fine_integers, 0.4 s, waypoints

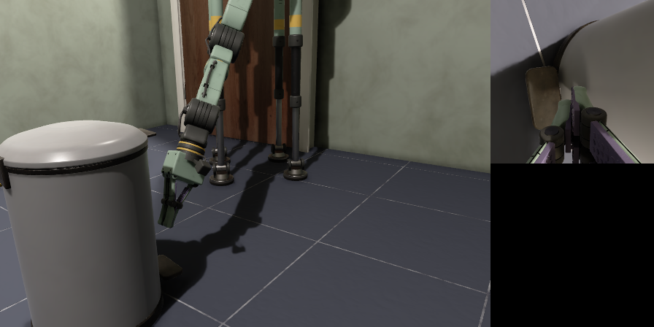R 755 -313 153, 39 -36 -85, 38 -77 50, 0. Camera 1551 -246 519, -95 13 -29, 14 99 -2
75542,-31272,15328,25573,6686,4101,0

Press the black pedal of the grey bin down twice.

75558,-31267,11404,25572,6693,4099,0
